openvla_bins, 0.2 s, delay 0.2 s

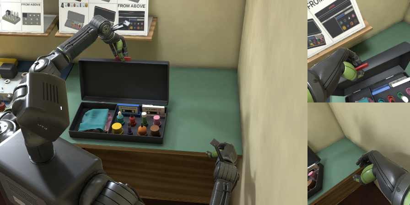R 228 181 1421, -44 2 90, 83 -39 41, 32, tips 15 23 124, 21 71 125, 4 71 125, -13 71 121, -28 73 109. L -132 -199 1652, 26 84 48, -14 53 -84, 21, tips 15 -29 124, 21 -65 125, 4 -65 125, -12 -65 121, -28 -67 109. Base. Camera 1953, -4 -77 -63

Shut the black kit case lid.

128 128 128 128 128 128 86 128 128 128 128 128 128 128 128 128 128 128 128 128 128 128 128 128 128 128 128 128 30 128 127 128 128 129 128 128 129 128 128 128 128 128 128 128 128 128 128
